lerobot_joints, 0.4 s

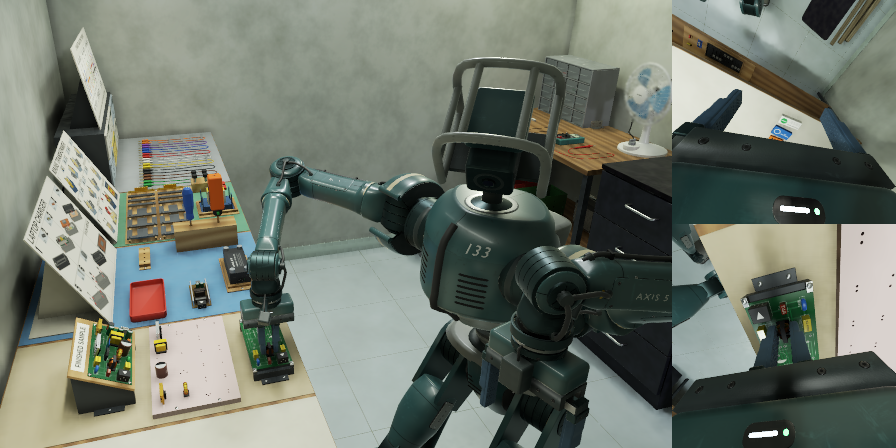R joints 103 67 -119 121 -94 73 -20, 373 -289 37, 0 0 -100, 96 -29 0, 17. L joints -4 121 25 108 125 -97 28, 350 366 317, 0 0 -100, 0 100 0, 110. Torso joints 352. Base. Camera 869 710 865, -51 -75 -43, -83 56 0
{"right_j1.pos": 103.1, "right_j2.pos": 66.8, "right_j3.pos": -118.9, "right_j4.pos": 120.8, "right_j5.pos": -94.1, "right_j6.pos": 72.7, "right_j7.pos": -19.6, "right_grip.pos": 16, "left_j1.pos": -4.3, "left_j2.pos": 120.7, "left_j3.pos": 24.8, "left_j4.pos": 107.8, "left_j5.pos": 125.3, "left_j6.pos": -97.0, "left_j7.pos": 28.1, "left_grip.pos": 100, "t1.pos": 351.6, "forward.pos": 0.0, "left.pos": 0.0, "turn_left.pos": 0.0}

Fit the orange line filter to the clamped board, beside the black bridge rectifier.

{"right_j1.pos": 102.6, "right_j2.pos": 66.7, "right_j3.pos": -119.1, "right_j4.pos": 120.6, "right_j5.pos": -94.5, "right_j6.pos": 72.3, "right_j7.pos": -19.7, "right_grip.pos": 8, "left_j1.pos": -4.3, "left_j2.pos": 120.7, "left_j3.pos": 24.8, "left_j4.pos": 107.8, "left_j5.pos": 125.3, "left_j6.pos": -97.0, "left_j7.pos": 28.1, "left_grip.pos": 100, "t1.pos": 351.6, "forward.pos": 0.2, "left.pos": 0.0, "turn_left.pos": 0.0}
